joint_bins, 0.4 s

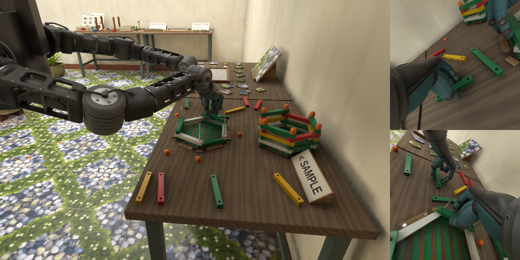R joints 69 16 -69 63 67 -55 -2, 690 -7 854, 2 3 -100, 72 69 3, 11, tips 15 33 124, 23 58 126, 6 59 126, -10 43 56. L joints 75 31 -85 67 63 -48 27, 721 172 816, 0 0 -100, -96 26 0, 27, tips 15 -26 125, 24 -68 126, 6 -68 125, -10 -40 66. Torso joints 267. Base. Camera 482 -897 1280, 13 87 -48, 99 -16 -1

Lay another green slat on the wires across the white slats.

128 128 128 128 128 128 128 48 127 112 132 129 139 130 128 137 131 128 128 128 128 128 128 128 128 128 128 24 128 123 128 128 135 128 128 133 128 128 128 128 128 128 128 128
